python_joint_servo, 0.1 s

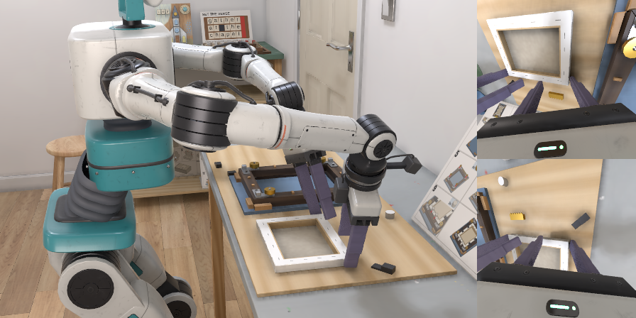R joints 106 77 -119 93 -67 71 -157, 428 -396 819, 1 33 -94, -22 -92 -33, 71. L joints 85 -15 -96 71 -106 63 -85, 431 -247 823, 21 -35 -91, -4 93 -36, 70. Torso joints 297. Base. Camera 18 -1316 1350, 20 92 -33, 98 -22 -3
right.servo_j([1.845, 1.339, -2.082, 1.625, -1.177, 1.237, -2.749])
right.gripper.move(0.071)
left.servo_j([1.477, -0.268, -1.675, 1.243, -1.842, 1.101, -1.484])
left.gripper.move(0.070)
torso.move(0.297)
base.move(0.000, 0.000, 0.000)

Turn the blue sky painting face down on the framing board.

right.servo_j([1.844, 1.340, -2.081, 1.626, -1.170, 1.235, -2.749])
right.gripper.move(0.070)
left.servo_j([1.476, -0.256, -1.676, 1.260, -1.849, 1.093, -1.476])
